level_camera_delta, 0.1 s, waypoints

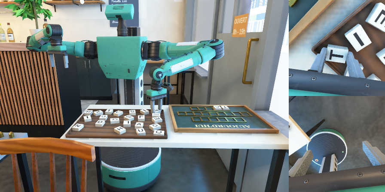R -533 175 1215, 0 100 0, -90 0 43, 110. L 65 403 1026, -1 100 -1, -79 -1 -61, 43. Base. Camera 429, 0 30 95, 100 1 0

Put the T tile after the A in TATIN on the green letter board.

R501500500501499500500 L501482500500500500492 B500500500
